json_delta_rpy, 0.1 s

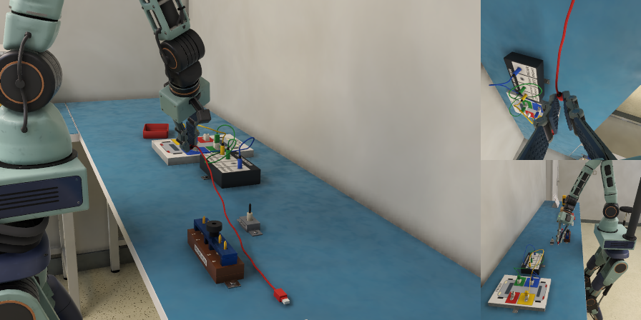R 383 116 143, 26 52 -81, -88 -22 -42, 10. Base. Camera -88 -997 479, 46 84 -30, 88 -48 2

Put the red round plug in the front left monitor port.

{"arm": {"position": {"x": 9.1, "y": 5.6, "z": 7.5}, "rotation": {"roll": -4.3, "pitch": -4.4, "yaw": 2.3}, "grip": 0.00}}
